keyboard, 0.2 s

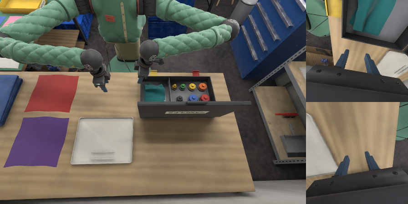R -232 699 418, 3 100 0, -3 1 100, 48. L -45 679 465, -24 97 0, 1 0 -100, 48. Base. Camera 825, 4 91 42, 100 -4 0

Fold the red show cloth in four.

R> a45 f2 s7 j1 L> a38 f1 w1 j4
